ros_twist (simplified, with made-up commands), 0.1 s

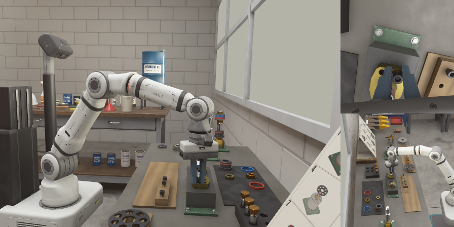R 638 -167 91, 0 0 -100, -92 -40 0, 15. Base. Camera 679 -957 397, -16 98 -13, 99 17 2

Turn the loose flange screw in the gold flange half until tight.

twist: {linear: {x: -0.013, y: -0.002, z: 0.000}, angular: {x: 0.00, y: 0.01, z: -2.11}}
gripper: {position: 0.012}
cmd_vel: {linear: {x: 0.000, y: 0.000}, angular: {z: 0.00}}
